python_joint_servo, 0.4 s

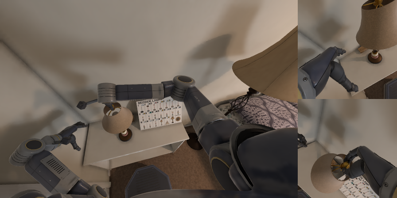R joints -1 78 -83 87 43 -83 70, 484 120 465, 0 1 -100, 96 27 0, 19, tips 14 28 124, 24 61 125, 6 63 126, -10 42 56, -22 42 51. L joints 19 5 23 111 32 -94 -35, 394 316 343, -2 -21 -98, -100 9 0, 96, tips 15 22 117, 21 -115 120, 4 -117 119, -12 -117 115, -28 -113 96. Torso joints 820. Base. Camera 109 -16 936, 62 -15 -77, -23 -97 0
right.servo_j([-0.011, 1.366, -1.447, 1.510, 0.752, -1.445, 1.227])
right.gripper.move(0.019)
right.move_thumb(0.014, 0.028, 0.124)
right.move_index(0.024, 0.061, 0.125)
right.move_middle(0.006, 0.063, 0.126)
right.move_ring(-0.010, 0.042, 0.056)
right.move_little(-0.022, 0.042, 0.051)
left.servo_j([0.330, 0.079, 0.396, 1.929, 0.562, -1.637, -0.605])
left.gripper.move(0.096)
left.move_thumb(0.015, 0.022, 0.117)
left.move_index(0.021, -0.115, 0.120)
left.move_middle(0.004, -0.117, 0.119)
left.move_ring(-0.012, -0.117, 0.115)
left.move_little(-0.028, -0.113, 0.096)
torso.move(0.820)
base.move(0.000, 0.000, 0.000)

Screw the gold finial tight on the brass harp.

right.servo_j([-0.229, 1.391, -1.430, 1.307, 0.719, -1.786, 1.711])
right.gripper.move(0.004)
right.move_thumb(0.016, 0.040, 0.121)
right.move_index(0.023, 0.055, 0.123)
right.move_middle(0.006, 0.057, 0.123)
right.move_ring(-0.010, 0.041, 0.057)
left.servo_j([0.330, 0.078, 0.396, 1.930, 0.562, -1.636, -0.604])
left.move_index(0.021, -0.118, 0.117)
left.move_ring(-0.012, -0.116, 0.115)
left.move_little(-0.028, -0.113, 0.095)
